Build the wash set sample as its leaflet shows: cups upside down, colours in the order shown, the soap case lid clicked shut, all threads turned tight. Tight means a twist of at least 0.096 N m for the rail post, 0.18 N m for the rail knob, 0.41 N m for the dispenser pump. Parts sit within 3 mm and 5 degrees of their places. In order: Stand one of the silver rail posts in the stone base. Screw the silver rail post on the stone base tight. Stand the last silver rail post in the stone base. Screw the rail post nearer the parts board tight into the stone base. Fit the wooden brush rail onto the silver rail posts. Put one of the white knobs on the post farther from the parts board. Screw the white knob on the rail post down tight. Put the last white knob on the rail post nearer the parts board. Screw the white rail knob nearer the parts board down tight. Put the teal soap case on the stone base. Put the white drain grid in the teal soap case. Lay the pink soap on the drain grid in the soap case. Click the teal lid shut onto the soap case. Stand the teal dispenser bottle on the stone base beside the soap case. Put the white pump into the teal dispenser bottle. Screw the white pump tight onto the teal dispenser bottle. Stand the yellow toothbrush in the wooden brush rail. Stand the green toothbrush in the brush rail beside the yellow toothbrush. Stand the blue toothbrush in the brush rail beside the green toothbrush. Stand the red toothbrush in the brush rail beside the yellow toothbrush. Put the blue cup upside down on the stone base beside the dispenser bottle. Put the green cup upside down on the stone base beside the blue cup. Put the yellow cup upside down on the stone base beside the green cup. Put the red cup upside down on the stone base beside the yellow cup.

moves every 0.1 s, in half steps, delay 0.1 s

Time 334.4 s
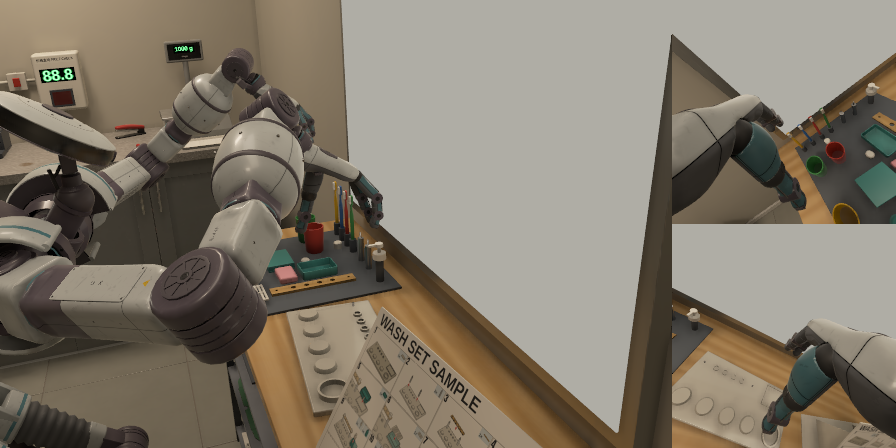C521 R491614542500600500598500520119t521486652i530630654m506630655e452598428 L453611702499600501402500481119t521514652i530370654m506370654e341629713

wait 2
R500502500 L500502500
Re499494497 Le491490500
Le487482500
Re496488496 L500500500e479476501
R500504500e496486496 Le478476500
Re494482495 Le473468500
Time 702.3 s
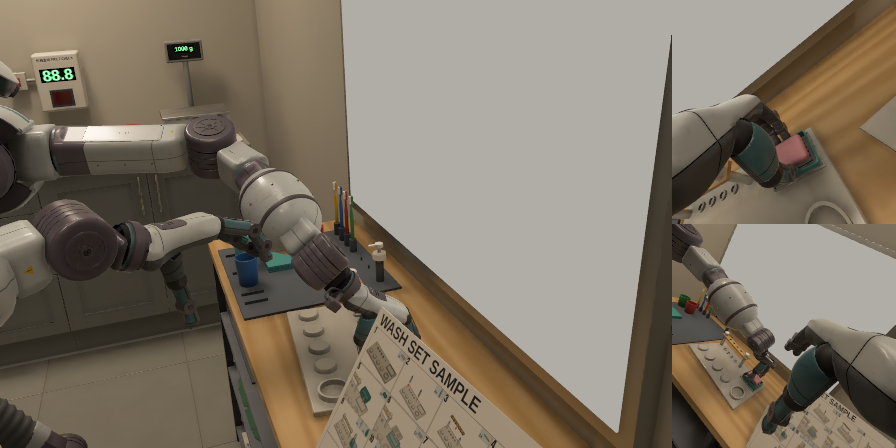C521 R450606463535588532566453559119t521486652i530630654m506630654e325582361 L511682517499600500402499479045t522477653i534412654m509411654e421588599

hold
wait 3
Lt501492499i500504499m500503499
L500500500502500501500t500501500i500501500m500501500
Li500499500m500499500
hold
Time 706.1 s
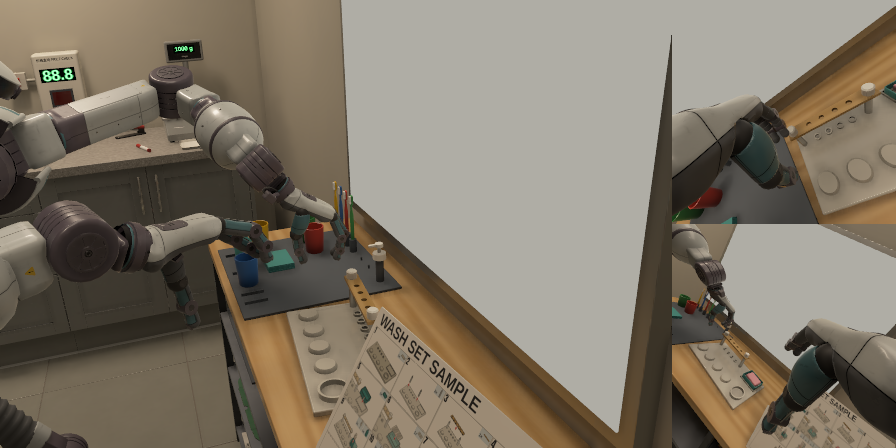C521 R450607463535588532566453559119t521486652i530630654m506630654e325583361 L475656595499600501403499474058t522481653i534403655m510403654e383566672

L454498603500496500500e417502562
L453504602e410508563
L454498603e408508558
L454498603500498500500e406512552
L453500602500496500500e407514548
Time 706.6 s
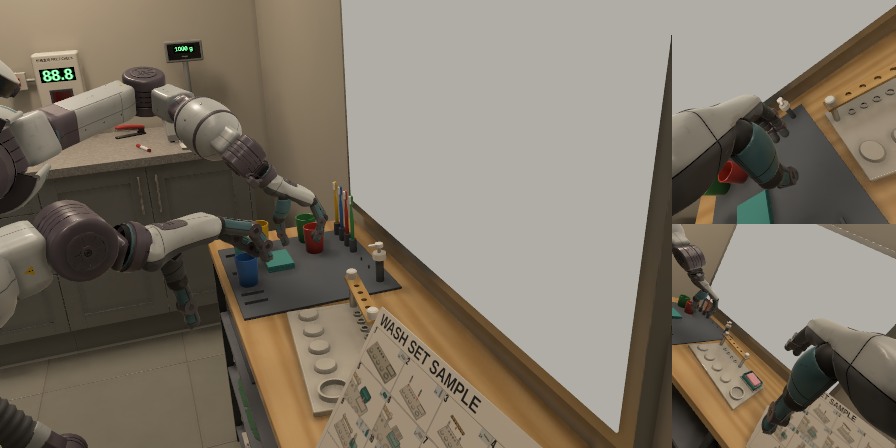C521 R450606463535588532566453559119t521486652i530630654m506630654e325582361 L462656622499600500404499472058t522481653i534403655m510403654e359568690

L452500603e405516542
L452500603501498503500e403516537
L452502603501498503500e406520532
L453500602500498500500e404520526
L453500602500498500500e406522523
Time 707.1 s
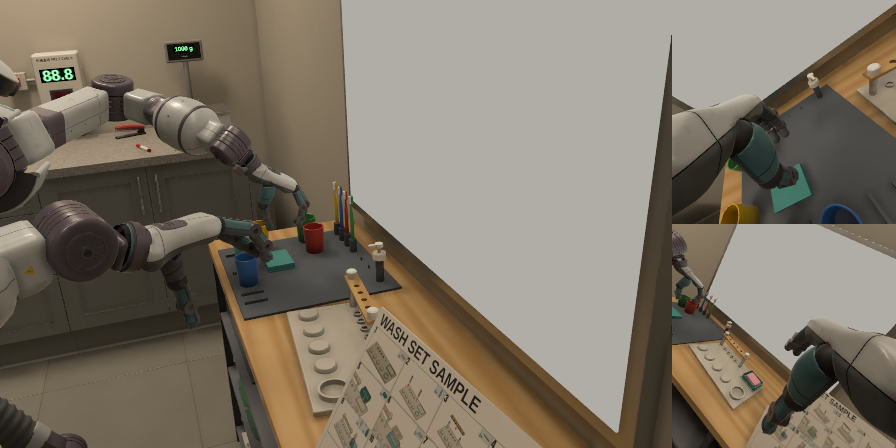C521 R450607463535588532566453559119t521486652i530630654m506630654e325581361 L449656650499600501405499470058t522481653i534403655m510403654e332572701

L456500595500498500500e414522517
L460508583500498500500e429522510
L473516558500498500500
L488526532
L496524512
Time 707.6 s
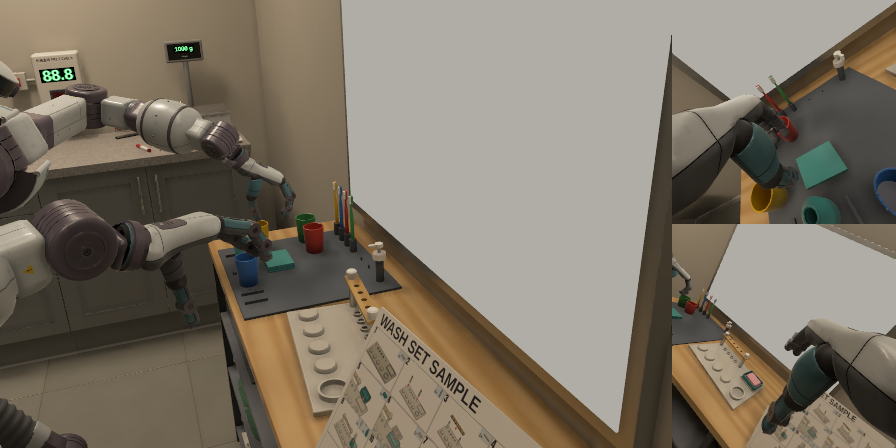C521 R450606463535588532566453559119t521486652i530630654m506630654e325582361 L439658671500600500405500469058t522481653i534403655m509403654e310578705

L501512503
hold
hold
hold
hold
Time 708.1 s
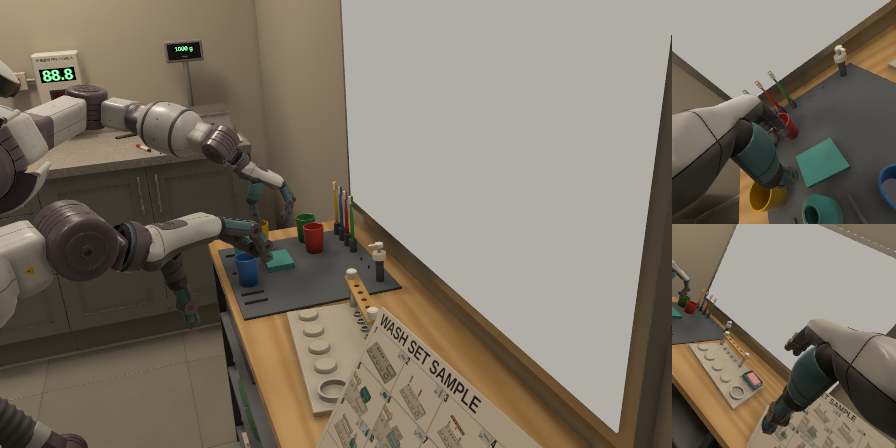C521 R450606463535588532566453559119t521486652i530630654m506630654e325582361 L439660672499600500405500469058t522481653i534403655m510403654e310579705

L500500500
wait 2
L502482492500502500500t500496500i500503500m500503500
L507468483500506500500t500493500i500507500m500507500
L519468460500514500500t499490500i500510500m500510500
L529480436500522500500t499489500i500511500m500511500e542482498
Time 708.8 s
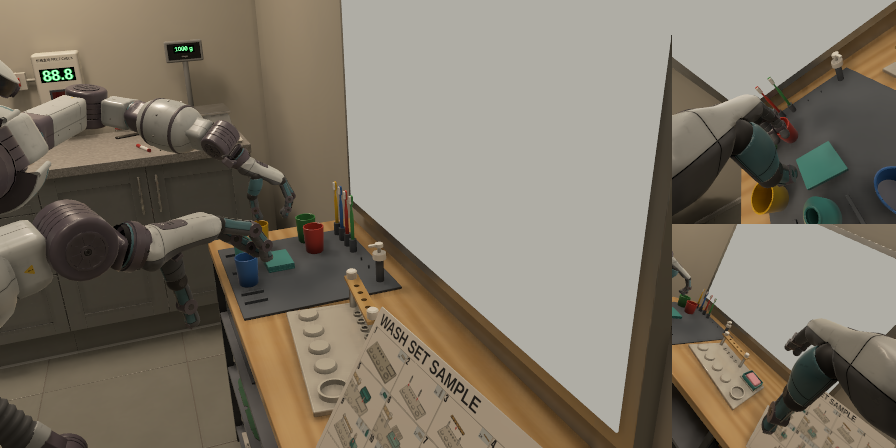C521 R450606463535588532566453559119t521486652i530630654m506630654e325582361 L440656669500600500404500472048t522477653i534407655m509408654e310578705

L541490415500526500500t500498500i500501500m500501500e559478491
L545498406500528500500t501494499i500503500m499503499e573476487
L546502402499530502500t500499500i500503500m500502500e578478485
L546498402500530500500t500500499i500501500m500501500e581478480
L544500401500530500500t500495499i500503499m500503499e583480476
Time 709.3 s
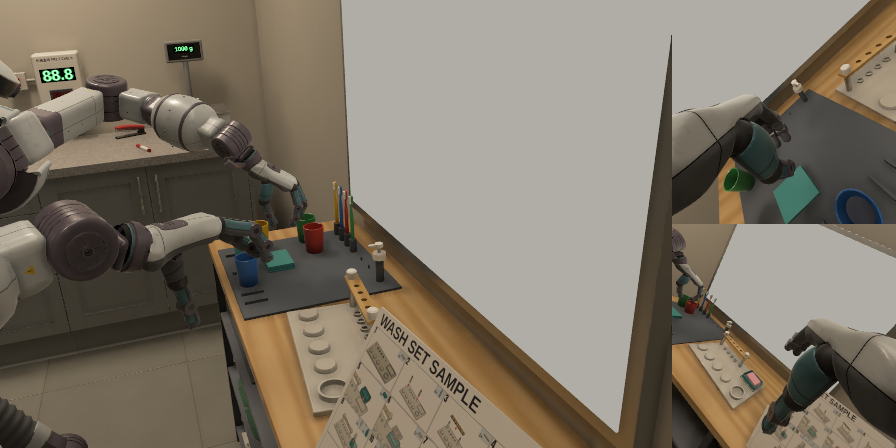C521 R450606463535588532566453559119t521486652i530630654m506630654e325582361 L451654645499600501400499497032t522468653i534416655m509416654e327573702

L544502401500530500500t500499500i500501500m500501500e582484474
L546500402498530499500t500499500e580482470
L546500402498530499500t500495499i499504499m500503499
L546498402498530499500t501488497i499507498m500506498
L544498401498530499500t500502500i500499500m500499500e582488457
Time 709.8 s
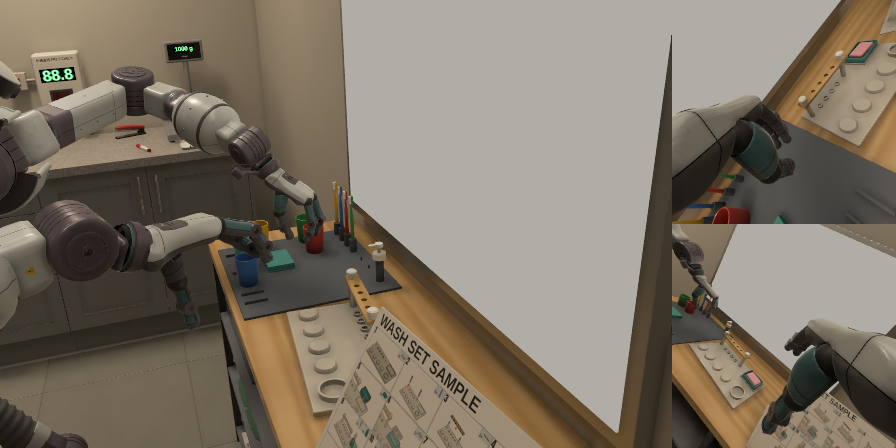C521 R450606463535588531566453559119t521486652i530630654m506630654e325582361 L464654619499600501403499526025t522464652i533419654m509418653e350568694

L546500402498530499500t499506502m500497502e582488453
L546500402498530499500e582492448
L543502403499530502500e577498448
L543498403498530499500e575502445
L544500401498530499500e574510442
